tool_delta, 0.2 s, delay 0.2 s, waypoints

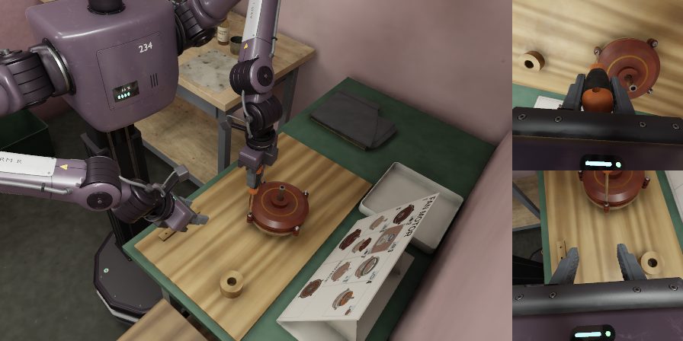R -88 713 539, 47 74 47, 70 1 -71, 52. L 54 692 640, 0 100 0, 49 0 87, 33. Base. Camera 924, 6 72 69, 100 -8 0

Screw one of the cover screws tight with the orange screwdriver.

R500500500499500500500 L501500495500501423490 B500500500
